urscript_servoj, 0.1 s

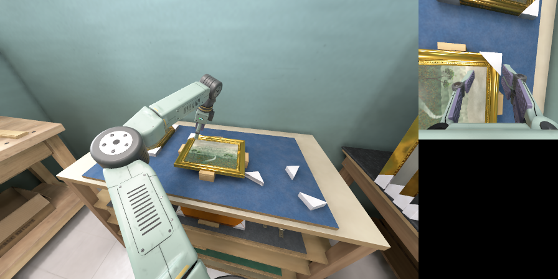R joints -66 109 83 81 92 97 -117, 776 294 113, 14 31 -94, 96 18 20, 56. Torso joints 584. Base. Camera 238 31 481, 77 29 -57, 36 -93 0
servoj([-1.1552, 1.9062, 1.4481, 1.4224, 1.6009, 1.6866, -2.0499])
rq_move(135)
set_torso([0.584])
set_base([0.000, 0.000, 0.0000])

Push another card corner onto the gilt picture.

servoj([-1.2509, 1.8790, 1.3502, 1.6466, 1.5461, 1.6275, -2.2610])
rq_move(93)
set_base([0.000, 0.000, -0.0001])
